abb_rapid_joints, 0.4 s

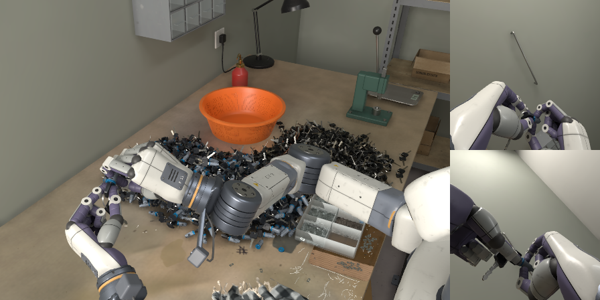R joints 85 24 -70 115 -12 -65 52, 611 32 465, 97 7 -22, 17 45 88, 1, tips 18 34 106, 19 56 107, 6 45 63, -10 43 56, -22 42 51. L joints 40 22 -24 117 12 -28 120, 593 59 453, 31 -88 35, -89 -40 -22, 0, tips 15 -38 124, 17 -52 125, 6 -44 65, -10 -41 57, -21 -40 52. Torso joints 597. Base. Camera 142 476 908, 41 -74 -54, -87 -49 1
T_ROB_R: MoveAbsJ [84.7,24.0,-70.5,114.5,-12.1,-65.3,51.9], vmax, fine, tool0;
T_ROB_R: g_MoveTo 0.8;
T_ROB_R: Set_thumb [17.7,34.3,106.3];
T_ROB_R: Set_index [19.0,55.6,106.8];
T_ROB_R: Set_middle [6.4,44.6,62.9];
T_ROB_R: Set_ring [-10.2,42.8,56.1];
T_ROB_R: Set_little [-22.1,42.1,50.6];
T_ROB_L: MoveAbsJ [40.4,22.2,-24.2,117.5,12.5,-28.1,120.3], vmax, fine, tool0;
T_ROB_L: g_MoveTo 0.0;
T_ROB_L: Set_thumb [15.2,-37.5,123.9];
T_ROB_L: Set_index [16.8,-52.2,125.1];
T_ROB_L: Set_middle [6.3,-43.7,64.6];
T_ROB_L: Set_ring [-9.7,-40.8,57.2];
T_ROB_L: Set_little [-21.4,-40.1,52.2];
Set_torso [597.5];
Set_base [0.0,0.0,0.0];

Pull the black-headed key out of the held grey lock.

T_ROB_R: g_MoveTo 0.0;
T_ROB_R: Set_thumb [19.5,48.3,99.3];
T_ROB_R: Set_index [21.6,42.1,98.1];
T_ROB_R: Set_middle [6.4,44.6,62.8];
T_ROB_R: Set_ring [-10.5,42.2,56.0];
T_ROB_R: Set_little [-21.7,42.1,50.4];
T_ROB_L: MoveAbsJ [39.9,22.9,-23.9,117.8,12.9,-27.7,120.3], vmax, fine, tool0;
T_ROB_L: Set_thumb [18.1,-63.8,112.1];
T_ROB_L: Set_index [21.4,-26.6,111.2];
T_ROB_L: Set_middle [6.3,-44.7,62.6];
T_ROB_L: Set_ring [-9.7,-41.0,56.9];
T_ROB_L: Set_little [-21.3,-40.7,51.3];
